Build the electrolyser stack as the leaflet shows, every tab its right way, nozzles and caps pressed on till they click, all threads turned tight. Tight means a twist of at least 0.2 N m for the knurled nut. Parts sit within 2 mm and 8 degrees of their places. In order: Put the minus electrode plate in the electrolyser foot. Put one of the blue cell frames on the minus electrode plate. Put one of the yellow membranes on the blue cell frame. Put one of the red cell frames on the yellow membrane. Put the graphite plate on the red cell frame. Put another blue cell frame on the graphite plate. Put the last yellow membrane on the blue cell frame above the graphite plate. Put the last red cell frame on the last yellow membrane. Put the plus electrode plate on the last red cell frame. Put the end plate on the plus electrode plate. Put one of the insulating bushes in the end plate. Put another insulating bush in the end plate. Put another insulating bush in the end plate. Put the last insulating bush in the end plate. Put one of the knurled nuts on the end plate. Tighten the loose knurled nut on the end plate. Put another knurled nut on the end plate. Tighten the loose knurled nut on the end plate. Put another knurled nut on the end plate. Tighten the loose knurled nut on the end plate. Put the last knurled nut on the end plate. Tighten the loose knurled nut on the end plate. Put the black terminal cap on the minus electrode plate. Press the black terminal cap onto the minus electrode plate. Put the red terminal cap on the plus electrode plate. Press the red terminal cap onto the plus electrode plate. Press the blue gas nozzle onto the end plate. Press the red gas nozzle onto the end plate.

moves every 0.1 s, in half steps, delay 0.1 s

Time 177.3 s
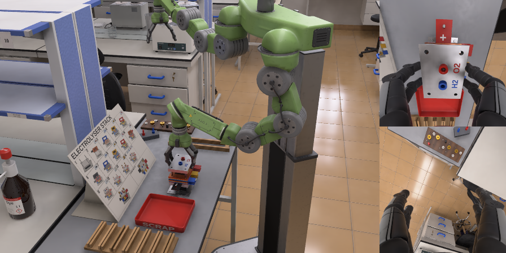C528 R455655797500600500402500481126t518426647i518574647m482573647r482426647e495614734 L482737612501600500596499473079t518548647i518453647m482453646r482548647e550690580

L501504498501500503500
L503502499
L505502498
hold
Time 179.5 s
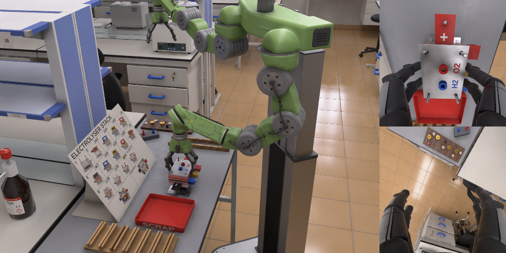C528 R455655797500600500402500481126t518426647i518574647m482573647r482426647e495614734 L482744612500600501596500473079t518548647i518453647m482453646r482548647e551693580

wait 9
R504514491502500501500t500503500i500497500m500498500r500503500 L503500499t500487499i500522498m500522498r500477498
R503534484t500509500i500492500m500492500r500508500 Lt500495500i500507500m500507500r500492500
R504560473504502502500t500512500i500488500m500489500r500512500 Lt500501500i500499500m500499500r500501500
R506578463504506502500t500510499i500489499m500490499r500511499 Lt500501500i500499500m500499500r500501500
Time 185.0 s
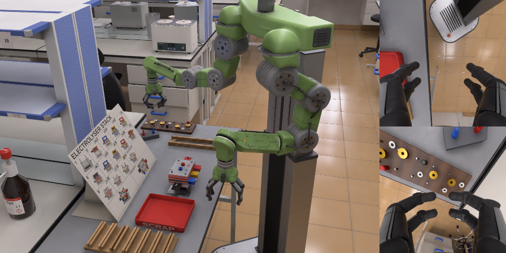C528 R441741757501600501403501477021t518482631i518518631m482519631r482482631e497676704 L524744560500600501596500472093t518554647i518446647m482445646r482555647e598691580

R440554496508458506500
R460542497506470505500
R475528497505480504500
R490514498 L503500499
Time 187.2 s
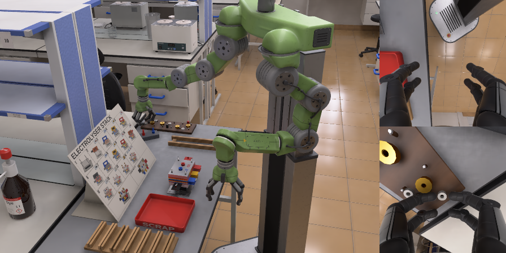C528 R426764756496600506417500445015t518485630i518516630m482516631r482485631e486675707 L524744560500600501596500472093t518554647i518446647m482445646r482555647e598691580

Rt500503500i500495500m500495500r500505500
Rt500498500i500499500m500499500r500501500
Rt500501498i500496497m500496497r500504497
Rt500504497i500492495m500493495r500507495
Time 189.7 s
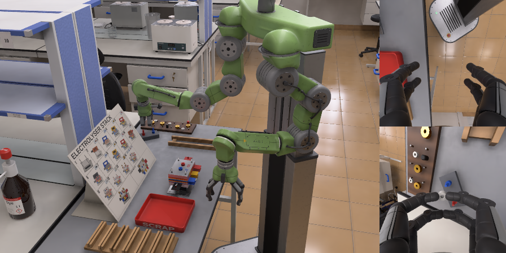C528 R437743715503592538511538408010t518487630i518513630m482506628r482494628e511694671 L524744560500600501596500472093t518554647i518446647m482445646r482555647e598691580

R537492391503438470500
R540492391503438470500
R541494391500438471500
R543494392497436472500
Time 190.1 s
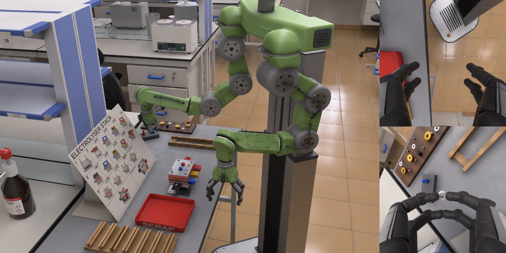C528 R444741695503591542552534422010t518487630i518513630m482506628r482494628e518695666 L524744560500600501596500472093t518554647i518446647m482445646r482555647e598691580

R545494393493436472500
R549494395489438475500
R551492396489438477500
R550492397486436478500
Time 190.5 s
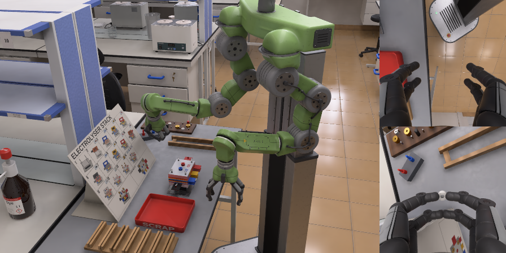C528 R453739672500592540586520454010t518487630i518513630m482506628r482494628e527694663 L524744560500600501596500472093t518554647i518446647m482445646r482555647e598691580

R551492400483436479500
R552490403481436480500
R553490404479438479500
R554490406479438479500
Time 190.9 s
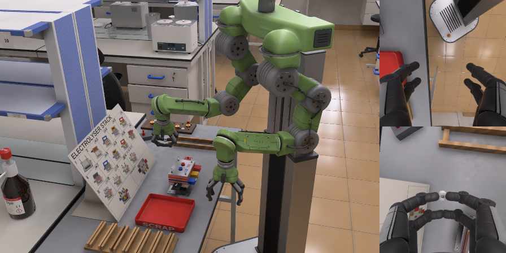C528 R465737648497596528600502503010t518487630i518513630m482506628r482494628e535692664 L524744560500600501596500472093t518554647i518446647m482445646r482555647e598691580

R555490411478438481500
R554490412477436483500e513480506 Le500502500
R553490414478436485500
R551492418478436485500
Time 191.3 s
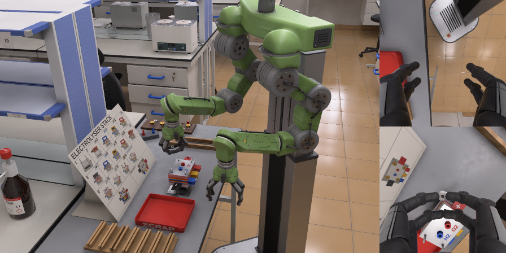C528 R474735631499599515591495542010t518487630i518513630m482506628r482494628e537689664 L524744560500600501596500472093t518554647i518446647m482445646r482555647e598692580

R550494422480436486500
R548496425482436487500
R544498428483434490500
R540504433486434491500
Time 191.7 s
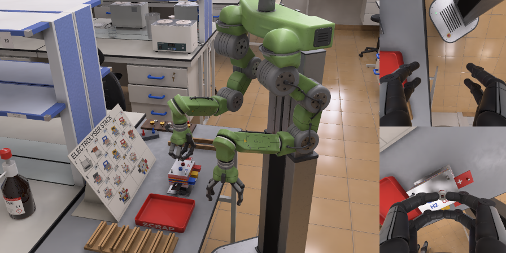C528 R485734614504600502561496579010t518487630i518513630m482506628r482494628e537689664 L525744560500600501596500472093t518554647i518446647m482445646r482555647e598692580

R535508439491434496500
R526510448495442497500
R517510464498456499500
R509508480499472502500
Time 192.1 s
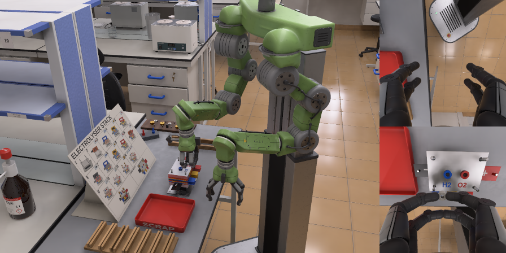C528 R492735600508600499515500599010t518487630i518513630m482506628r482494628e533691659 L525744560500600501596500472093t518554647i518446647m482445646r482555647e598692580

R505504494
R503500499498498499500
hold
hold
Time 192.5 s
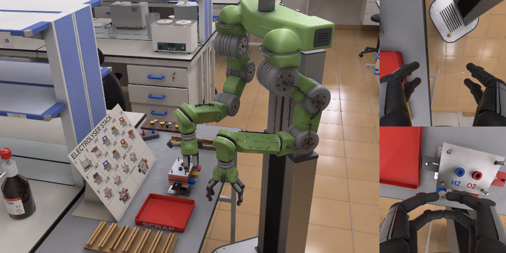C528 R493736598508600500506500600010t518487630i518513630m482506628r482494628e533692658 L525744560500600501596500472093t518554647i518446647m482445646r482555647e598692580

R490502502
R482508505
R485512504
R490514502
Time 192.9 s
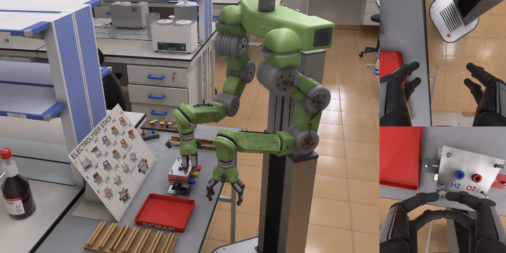C528 R491737599508600500506500600010t518487630i518513630m482506628r482494628e533692658 L525744560500600501596500472093t518554647i518446647m482445646r482555647e598692580

R497514501
R501514503
R502514501
R500512500
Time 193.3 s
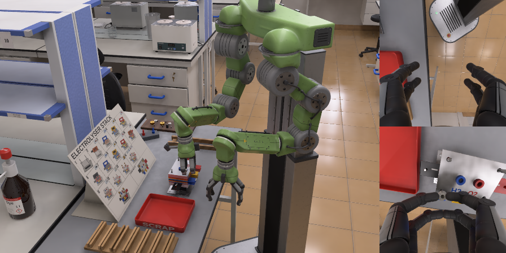C528 R490740599508600500506500600010t518487630i518513630m482506628r482494628e532694658 L524744560500600501596500472093t518554647i518446647m482445646r482555647e598692580

R499508502
R499504502
hold
R500502500
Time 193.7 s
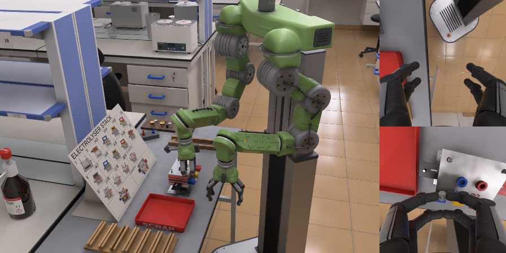C528 R490742599508600499507500600010t518487630i518513630m482506628r482494628e532695658 L525744560500600501596500472093t518554647i518446647m482445646r482555647e598692580

R502504501
R502504501
R502504501
R501504503
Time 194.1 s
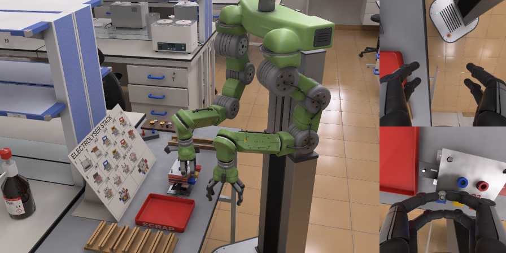C528 R490743599508600500507500600010t518487630i518513630m482506628r482494628e532695658 L525744560500600501596500472093t518554647i518446647m482445646r482555647e598692580

hold
hold
hold
hold
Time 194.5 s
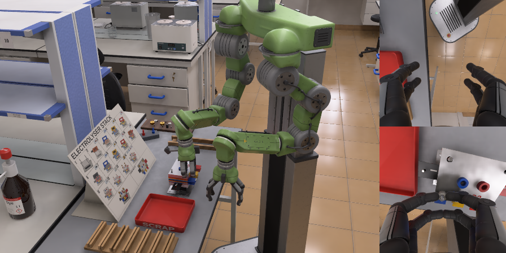C528 R490743599508600500507500600010t518487630i518513630m482506628r482494628e533695658 L525744560500600501596500472093t518554647i518446647m482445646r482555647e598692580

hold
R498500504
hold
R500500504
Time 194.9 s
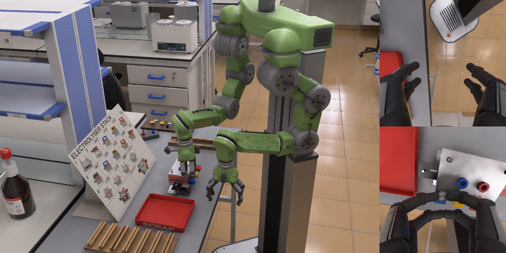C528 R490743599508600499506500600009t518487630i518512630m482506628r482494628e533695658 L525744560500600501596500472093t518554647i518446647m482445646r482555647e598692580

hold
hold
Rt500505498i500492496m500496498r500504498 L512488508492504498500
Rt500502499i500497498m500498499r500501499 L525476514484506497500e530494479
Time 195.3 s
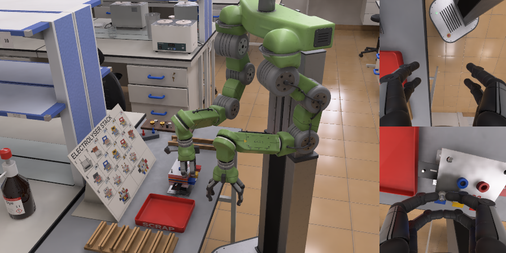C528 R490743599508600499506500600010t518487630i518512630m482506628r482494628e533695658 L525743560501600499596499471093t518554647i518446647m482445646r482555647e599691579

Rt500499500i500501500m500501500r500499500 L541466517e542492484
Re500502500 L550460516500500500500e546492501
Rt500499499i500502500m500502500r500498500 L546464515508496502500
R499500502t500498500i500502500m500503500r500498500 L533474511513494501500
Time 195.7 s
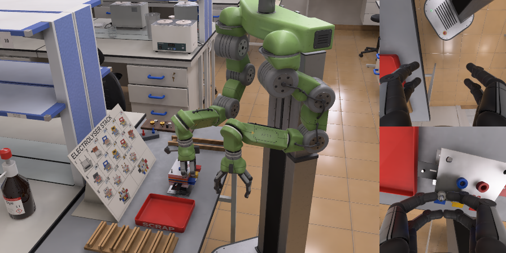C528 R490743599508600500506500600013t518485631i518513630m482508628r482493628e533696658 L533736563500600495595498470093t518554647i518446647m482445646r482555647e606690577

Rt500495499i500505500m500507500r500494500 L517488506
Rt500495500i500504500m500508501r500492501 L505496503
R500494500t500498500m500507502r500492502 Le495514502
R500486500t500501500m500505502r500494502
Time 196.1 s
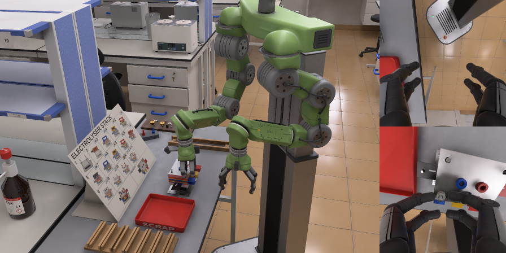C528 R490743599508600499507500600022t518480630i518517630m482514628r482487628e533696658 L537734564500600500596500472093t518554647i518446647m482445646r482555647e610687582

R500468500m500503502
R502450501r500498501
R502434501
R501426503
